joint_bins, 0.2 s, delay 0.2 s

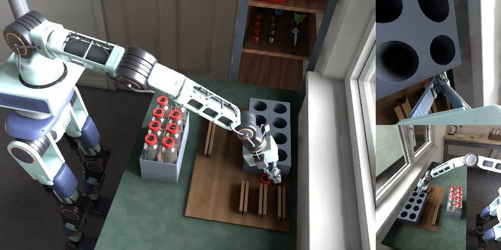R joints 16 84 28 47 -36 27 -87, 821 -47 38, 48 5 -87, 87 10 48, 0. Torso joints 452. Base. Camera 669 -811 1101, -13 65 -75, 98 21 1

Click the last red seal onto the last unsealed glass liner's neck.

129 124 128 133 129 136 128 0 128 128 128 128
